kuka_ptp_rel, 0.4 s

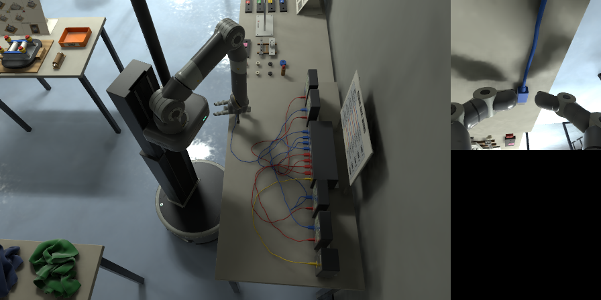R joints -67 60 -4 124 -52 -37 -69, 151 419 20, -29 35 -89, -90 -42 12, 21, tips 0 -23 158, 30 125 157, 0 21 160, -30 125 157. Torso joints 918. Base. Camera 731 -588 1507, -30 42 -86, 89 45 -8

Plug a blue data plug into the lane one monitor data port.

PTP_REL {A1 0.18, A2 1.77, A3 0.08, A4 -1.31, A5 0.34, A6 -0.36, A7 -0.38}
